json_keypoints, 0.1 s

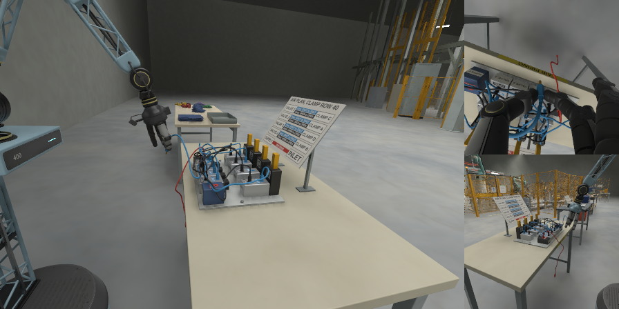R 626 89 1033, 30 3 -95, -32 94 -8, 6, tips 0 -17 175, 30 100 175, 0 12 177, -30 94 176. Base. Camera 681 -839 1309, 24 92 -32, 97 -23 5
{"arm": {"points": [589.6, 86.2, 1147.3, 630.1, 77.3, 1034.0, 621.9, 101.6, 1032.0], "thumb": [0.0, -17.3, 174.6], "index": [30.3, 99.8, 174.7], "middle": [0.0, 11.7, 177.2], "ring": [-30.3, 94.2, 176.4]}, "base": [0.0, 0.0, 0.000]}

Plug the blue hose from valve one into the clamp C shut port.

{"arm": {"points": [606.7, 82.6, 1203.3, 648.8, 75.0, 1090.8, 642.3, 93.8, 1088.8], "thumb": [0.0, 13.3, 157.9], "index": [30.3, 99.5, 174.9], "middle": [0.0, -34.1, 145.7], "ring": [-30.3, 94.9, 176.3]}}
